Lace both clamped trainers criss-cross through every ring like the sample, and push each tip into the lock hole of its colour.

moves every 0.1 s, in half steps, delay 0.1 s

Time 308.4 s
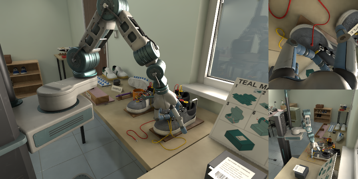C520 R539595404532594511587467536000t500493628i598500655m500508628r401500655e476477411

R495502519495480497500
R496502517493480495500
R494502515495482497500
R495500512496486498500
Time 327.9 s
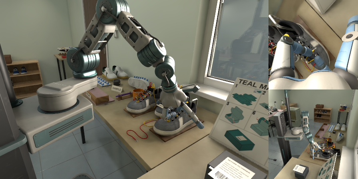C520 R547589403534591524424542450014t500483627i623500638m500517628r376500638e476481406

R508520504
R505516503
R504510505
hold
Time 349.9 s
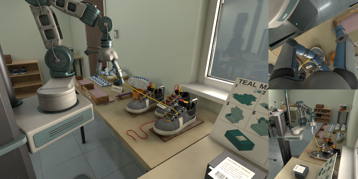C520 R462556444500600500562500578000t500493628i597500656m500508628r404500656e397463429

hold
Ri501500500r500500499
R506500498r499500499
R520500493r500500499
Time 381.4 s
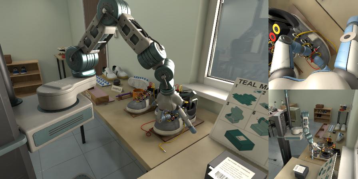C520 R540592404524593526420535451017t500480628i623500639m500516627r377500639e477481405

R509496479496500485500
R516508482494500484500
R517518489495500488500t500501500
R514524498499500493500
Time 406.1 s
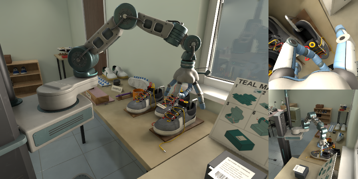C520 R556575417499600500426499433000t500493627i597500656m500508627r403500656e490485423

R512522505t500507493m500490490
R504516502t500506494i499500500r501500501
R501510502t500504496i498500501m500494494r502500501
Ri499500500m500495495r501500501
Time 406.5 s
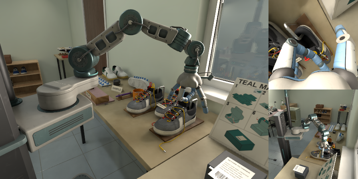C520 R560580418499600500425499434000t500493627i597500656m500508627r403500656e493490423

hold
Ri501500500r499500500
hold
Rt500503497m500496496
Rt500501499i499500500m500499499
Rt500499500m500501500r501500500
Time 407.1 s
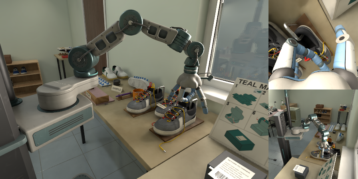C520 R560581418500600500425500434000t500493627i597500656m500508627r403500656e493490424

Rt500496500m500503500
Rt500494500m500506500
Rt500493500i513500493m500507500r487500493
Ri518500490r485500492
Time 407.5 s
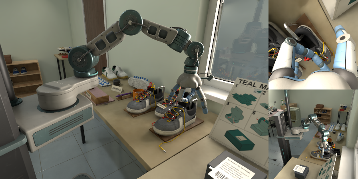C520 R560581418500600500425500434002t500489627i596500656m500510627r404500656e493490424

Rr482500489
R498500501i516500489r486500490
R492502506i512500491r488500490
R486502514r491500492
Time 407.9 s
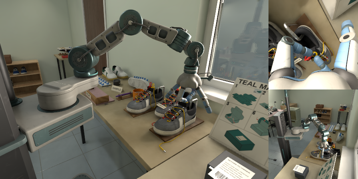C520 R560581418500600500425500434012t500484627i612500647m500515628r388500648e493490424

R483502520i505500496r494500495
R483502517r497500498
R488502510i502500498r498500499
R495500504i501500499
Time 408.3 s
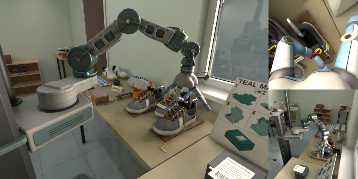C520 R557581421500600500425500433012t500484627i623500639m500516628r376500638e491488426

hold
hold
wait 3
Rt500505500m500495500
hold
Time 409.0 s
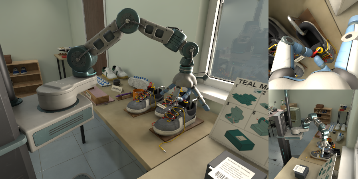C520 R556581422500600500425500434012t500484627i624500638m500516627r376500638e490488426

Rt500505500m500495500
Rt500505500m500495500
Rt500505500m500495500
Rt500501500m500499500
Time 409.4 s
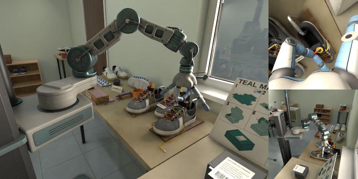C520 R556581422500600500425500434000t500491627i624500638m500509628r376500638e490488426

Rt500501498i497500502m500498497r502500502
Ri495500505r503500503
R500498500t500502498i493500506m500496497r504500504
R500492500t500502499r504500503
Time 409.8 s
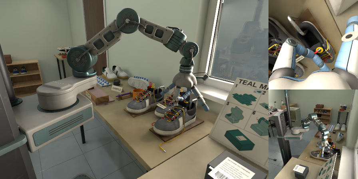C520 R556581422500600500425500434000t500492627i622500640m500509627r377500639e490488426

R493488495506500495500t500503499i495500504r504500503
R481490487514498488500t500503498i495500504m500495497r504500503
R458500475523494478500i495500504m500495496r507500505
R440512466534492469500t500504497i495500503m500494495r507500505
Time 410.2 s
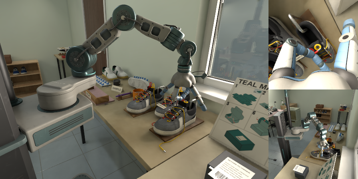C520 R554580420506600506426509433000t500492628i615500646m500508628r383500644e487485424

R438522466537492466500t500504496i497500502m500494494r507500505
R451528473532494470500i497500502m500493494r507500505
R473532486522494479500i495500503m500493493r507500504
R496532498509492489500t500505495i495500503m500492493r506500504
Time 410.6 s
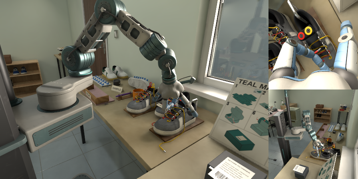C520 R544584415525593528434537434000t500492628i611500649m500508628r390500649e474480412

R507528502500494497500i495500503r505500503
R508520501499496498500i494500503m500491492r505500503
R504510502
Rt500506495i494500503r504500502
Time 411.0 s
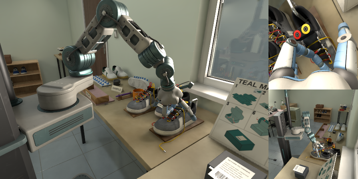C520 R544590415529590532440543433000t500492628i604500653m500508628r397500653e476483409

hold
Ri496500502r503500501
hold
hold
hold
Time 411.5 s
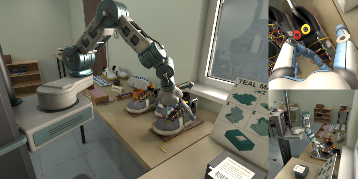C520 R544590415529590532440543433000t500492628i598500655m500508628r402500655e476483409

Rr501500501
R502500499500502500500
R506500495501506502500
R512500493504512505500
R515500490507516505500
R515500487507520505500
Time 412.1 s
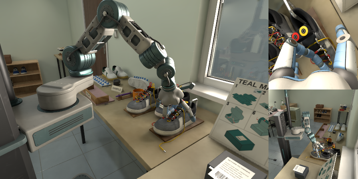C520 R546590414529590532436543436000t500492628i598500655m500508628r402500656e477483408

R514500488505522503500e506508495
R514500488505520503500e502506496
R511500491504516502500e500504497
R509500492503512500500
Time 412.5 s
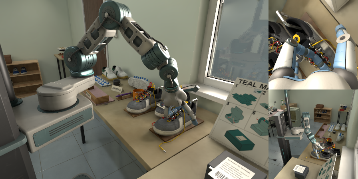C520 R549590412531590532426543449000t500492628i598500655m500508628r403500656e478485407

hold
hold
hold
hold
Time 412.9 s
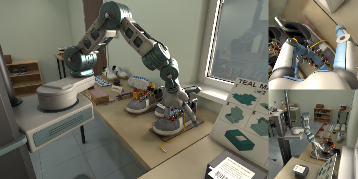C520 R550590411532589531423544453000t500492628i598500655m500508628r403500656e479485407

hold
Rt500505495m500492493
Rt500502498m500496497
Rt500499500m500501500
Rt500497500m500503500
Rt500495500m500505500
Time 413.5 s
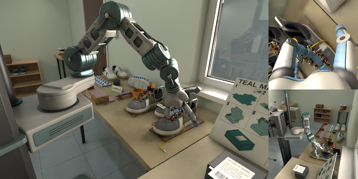C520 R550590411532589531423544453000t500492628i598500655m500508628r403500656e479485407

Rt500492500i510500495m500508500r490500495
Rt500493500i517500490m500506500r485500491
Rt500494500i518500489r485500491
Ri514500490r487500491
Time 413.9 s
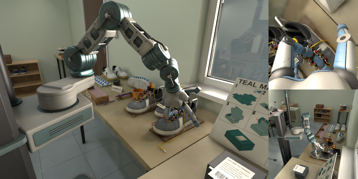C520 R550590411532589531423544453011t500485627i606500652m500515628r395500653e479485407

R497494497i511500491r487500490
R493486495r490500492
R492478494i505500496r493500494
R492476491498500501500t500502500
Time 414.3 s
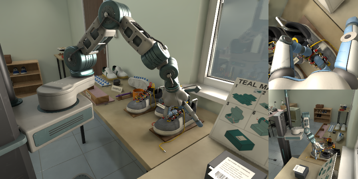C520 R549588410532589531423544453016t500481627i621500640m500516628r380500641e478484407

R503484485493500498500
R513498478489500496500r499500499
R517512483489500496500
R518520490490500498500
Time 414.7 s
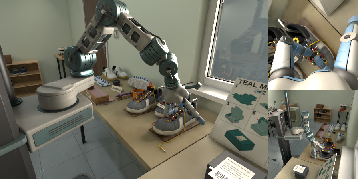C520 R550585407534590527424543451014t500483627i624500638m500516628r377500639e476482407

R514524498
R510522502
R507518505
R505512503
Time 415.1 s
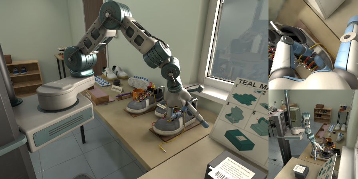C520 R553590406534591523424541450014t500483627i624500638m500516628r376500638e479485408

R503508503
hold
hold
hold
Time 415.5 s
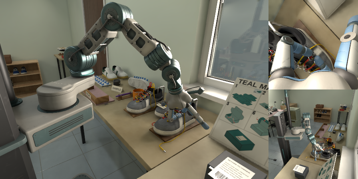C520 R554592406534591523424542450013t500484627i624500638m500516628r376500638e480486408

hold
Rt500505501m500495500
hold
Rt500505500m500495500
Rt500505500m500495500
Rt500505500m500495500
